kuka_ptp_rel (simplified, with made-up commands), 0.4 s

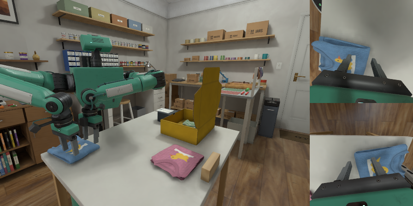R joints 115 51 -126 115 -77 69 118, 511 -256 60, -6 6 -100, -89 -46 2, 60. L joints 95 -1 -98 95 93 -77 33, 460 -164 60, 1 -8 -100, 89 46 -2, 61. Torso joints 533. Base. Camera 1161 -280 401, -79 56 -25, 58 82 0

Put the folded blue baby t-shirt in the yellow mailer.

R: PTP_REL {A1 -6.11, A2 -0.12, A3 1.98, A4 -1.11, A5 -3.76, A6 -1.46, A7 0.73}
L: PTP_REL {A1 -3.05, A2 0.08, A3 -2.29, A4 -0.69, A5 -2.82, A6 2.69, A7 -0.26}
